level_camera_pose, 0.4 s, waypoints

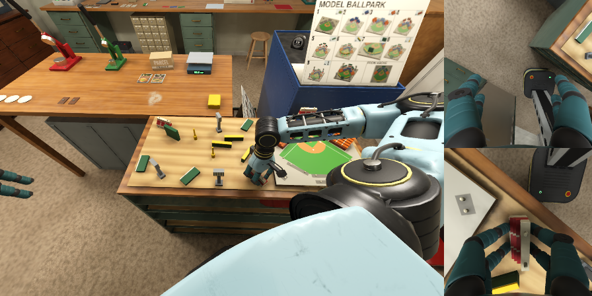R 137 551 287, 6 99 -8, -81 0 -59, 22, tips 18 -19 130, 19 20 131, -19 20 131, -19 -18 131. L -480 333 113, 0 100 0, 85 0 53, 112, tips 19 66 131, 19 -66 131, -19 -66 131, -19 66 131. Base. Head -32 53. Camera 580, 0 80 61, 100 0 0
R534638322506599492419500441022t500500500i500500500m500500500r500500500 L380583278500600500585500553112t500500500i500500500m500500500r500500500 B500500500 E500500

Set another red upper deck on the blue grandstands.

R536630323505599491414500450007t500516494i500474489m500474488r500526488 B500500501 E505500
